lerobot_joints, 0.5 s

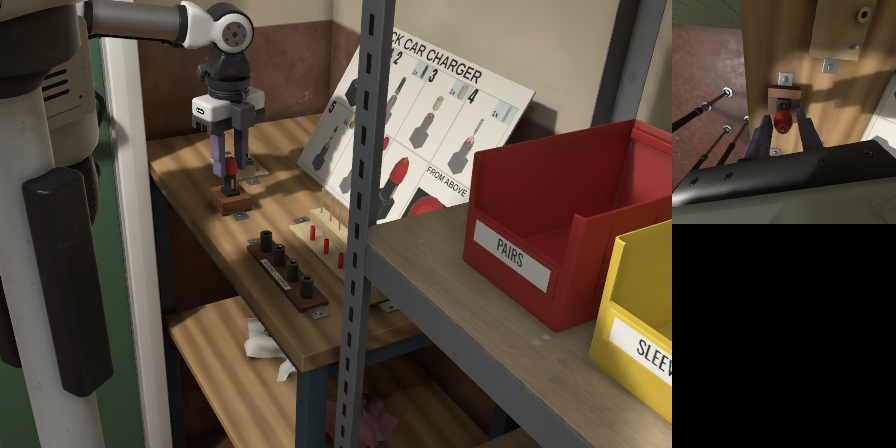R joints -66 103 96 105 79 82 -113, 717 113 926, -1 0 -100, 97 -26 -1, 33. Torso joints 641. Base. Camera -182 -533 1447, 78 39 -49, 47 -88 5
{"j1.pos": -65.5, "j2.pos": 102.9, "j3.pos": 95.9, "j4.pos": 105.3, "j5.pos": 78.7, "j6.pos": 81.7, "j7.pos": -113.3, "grip.pos": 30, "t1.pos": 641.1, "forward.pos": 0.0, "left.pos": 0.0, "turn_left.pos": 0.0}

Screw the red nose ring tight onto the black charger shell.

{"j1.pos": -65.5, "j2.pos": 102.9, "j3.pos": 95.8, "j4.pos": 105.3, "j5.pos": 78.8, "j6.pos": 81.8, "j7.pos": -112.2, "grip.pos": 16, "t1.pos": 641.1, "forward.pos": 0.0, "left.pos": 0.0, "turn_left.pos": 0.0}
